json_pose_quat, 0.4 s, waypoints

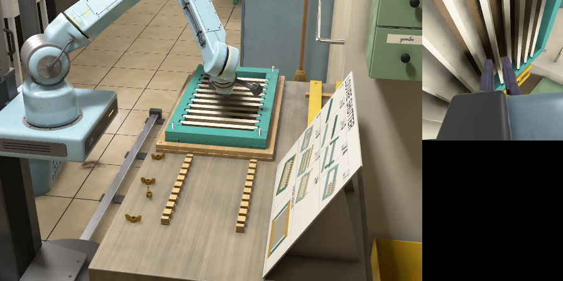R 540 113 68, 0 64 -77, 0 77 64, 16. Base. Camera 752 -1459 773, -14 87 -47, 99 16 0
{"arm": {"position": [0.540, 0.113, 0.068], "rotation": [0.000, -0.001, -0.940, -0.342], "gripper": 0.016}, "base": [0.000, 0.000, 0.000]}

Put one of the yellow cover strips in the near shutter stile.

{"arm": {"position": [0.566, 0.102, 0.088], "rotation": [-0.078, 0.246, -0.920, -0.295], "gripper": 0.050}}
